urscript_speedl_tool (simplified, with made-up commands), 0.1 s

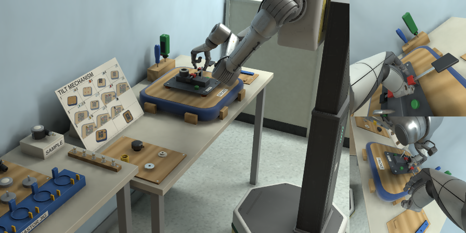R 348 936 2391, -1 100 -1, -98 -1 -19, 26, tips 15 29 134, 26 72 136, 7 72 135, -11 43 71. L 125 982 2341, 0 100 -1, 89 0 -46, 20, tips 14 -25 134, 17 -76 136, 7 -48 75, -11 -43 68. Base. Camera 1116, 0 48 88, 100 0 0

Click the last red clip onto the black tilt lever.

right: speedl(in_tool([0.000, 0.000, 0.000, 0.00, 0.00, 0.00]), a=5)
right: rq_move(190)
right: set_thumb([0.000, 0.000, 0.000])
right: set_index([0.000, 0.000, 0.000])
right: set_middle([0.000, 0.000, 0.000])
right: set_ring([0.000, 0.000, 0.000])
left: speedl(in_tool([0.005, 0.009, -0.040, 0.00, 0.00, 0.00]), a=5)
left: rq_move(207)
left: set_thumb([0.000, 0.000, 0.000])
left: set_index([0.000, 0.000, 0.000])
left: set_middle([0.007, 0.010, 0.012])
left: set_ring([0.000, 0.000, 0.000])
set_base([0.000, 0.000, 0.00])
